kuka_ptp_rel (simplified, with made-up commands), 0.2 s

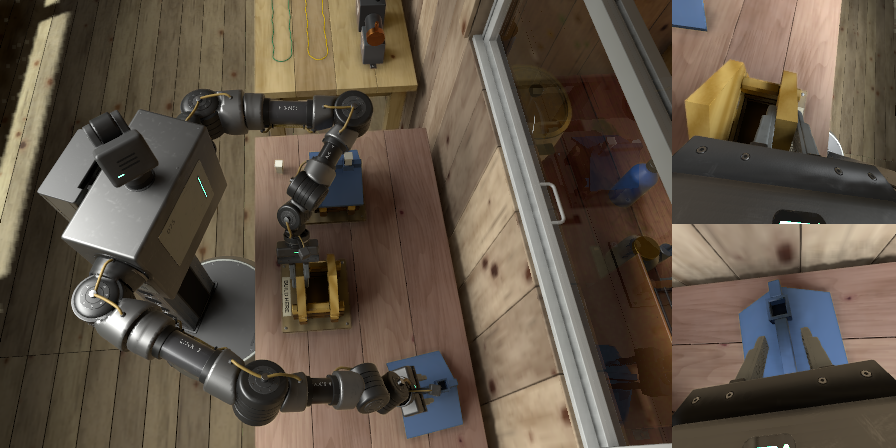R joints 89 15 -118 48 -31 11 -74, 800 -175 97, 50 30 -81, 51 -86 -1, 47. L joints 90 23 -106 132 -43 -32 -64, 403 -6 144, 23 -59 -77, -93 -36 0, 22. Torso joints 762. Base. Camera 617 -417 1428, -12 43 -90, 96 29 1

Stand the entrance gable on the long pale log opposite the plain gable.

R: PTP_REL {A1 -0.95, A2 -1.06, A3 -0.26, A4 -2.35, A5 0.49, A6 0.92, A7 -0.39}
L: PTP_REL {A1 -0.84, A2 0.10, A3 -0.14, A4 -0.39, A5 0.35, A6 -0.38, A7 -0.99}
L: GRIP(0.0)
